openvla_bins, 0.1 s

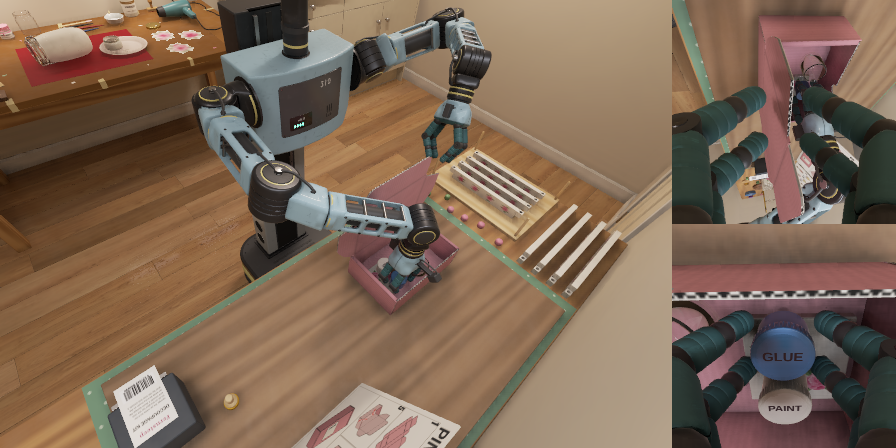R 162 141 853, -6 63 77, -77 47 -44, 38, tips 19 -27 131, 19 27 131, -19 27 131, -19 -27 131. L 268 -178 852, -23 91 36, 73 40 -56, 23, tips 19 20 131, 19 -19 131, -19 -20 131, -19 20 131. Base. Camera 782, 6 -63 -77

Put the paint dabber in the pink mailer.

126 122 115 128 128 128 83 128 130 128 128 125 128 128 125 127 128 131 127 128 128 128 128 128 128 54 128 128 128 128 128 128 128 128 128 128 128 128 128 128 128
